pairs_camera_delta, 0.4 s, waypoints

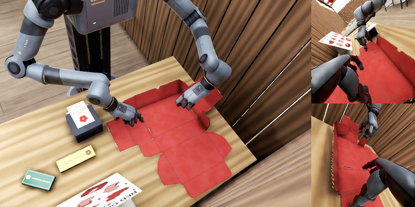R -118 77 1135, 1 57 82, 98 15 -11, 71, tips 17 -13 122, 29 105 124, 6 44 75, -13 40 67. L 138 1 1151, -16 52 84, 79 -44 42, 29, tips 17 -15 108, 27 -77 109, 6 -44 75, -13 -40 67. Base. Camera 1055, 14 -52 -84

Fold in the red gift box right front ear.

R: position x=+0 y=+0 z=+0 rotation rx=+0.1 ry=+0.1 rz=-0.1 grip=-1 thumb thumb_x=+0 thumb_y=+0 thumb_z=+0 index index_x=+0 index_y=+0 index_z=+0 middle middle_x=+0 middle_y=+0 middle_z=+0 ring ring_x=+0 ring_y=+0 ring_z=+0 | L: position x=+0 y=+0 z=+0 grip=+55 thumb thumb_x=+0 thumb_y=+26 thumb_z=+14 index index_x=+2 index_y=-27 index_z=+15 middle middle_x=+0 middle_y=-49 middle_z=+49 ring ring_x=-3 ring_y=-41 ring_z=+55 | base forward=+0 left=+0 turn_left=+0.0
